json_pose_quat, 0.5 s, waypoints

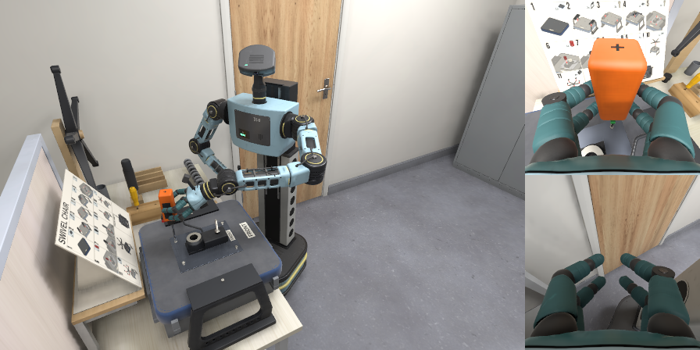R -61 -221 654, -80 -41 -43, -46 89 0, 21, tips 18 -19 131, 19 18 131, -19 18 131, -19 -18 131. L 668 47 1014, 62 -68 -39, -74 -68 1, 35, tips 18 28 131, 19 -23 129, -19 -24 129, -19 27 131. Base. Camera 1149 760 1635, -70 -48 -52, -56 83 -2
{"right": {"position": [-0.061, -0.221, 0.654], "rotation": [0.519, 0.200, -0.822, 0.126], "gripper": 0.021, "thumb": [0.018, -0.019, 0.131], "index": [0.019, 0.018, 0.131], "middle": [-0.019, 0.018, 0.131], "ring": [-0.019, -0.018, 0.131]}, "left": {"position": [0.668, 0.047, 1.014], "rotation": [0.226, 0.766, -0.332, 0.502], "gripper": 0.035, "thumb": [0.018, 0.028, 0.131], "index": [0.019, -0.023, 0.129], "middle": [-0.019, -0.024, 0.129], "ring": [-0.019, 0.027, 0.131]}, "base": [0.000, 0.000, 0.000]}

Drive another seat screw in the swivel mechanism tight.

{"right": {"rotation": [0.518, 0.200, -0.822, 0.125], "index": [0.019, 0.018, 0.132], "ring": [-0.019, -0.019, 0.131]}, "left": {"position": [0.668, 0.046, 1.029], "rotation": [0.221, 0.769, -0.330, 0.501], "gripper": 0.020, "thumb": [0.018, -0.001, 0.120], "index": [0.022, 0.014, 0.110], "middle": [-0.016, 0.014, 0.108], "ring": [-0.016, -0.015, 0.110]}}
